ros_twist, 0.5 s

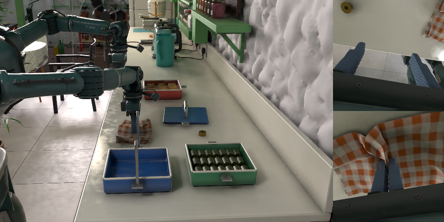R 496 133 13, 1 0 -100, -20 -98 0, 4. L 475 346 143, 0 0 -100, -22 -98 0, 80. Base. Camera 329 -1102 534, 21 92 -34, 97 -23 0

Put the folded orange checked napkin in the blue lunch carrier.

right_twist: {linear: {x: 0.000, y: -0.001, z: 0.086}, angular: {x: 0.00, y: 0.00, z: -0.01}}
right_gripper: {position: 0.005}
left_twist: {linear: {x: 0.000, y: 0.000, z: 0.000}, angular: {x: 0.00, y: 0.00, z: 0.00}}
left_gripper: {position: 0.080}
cmd_vel: {linear: {x: 0.000, y: 0.000}, angular: {z: 0.000}}
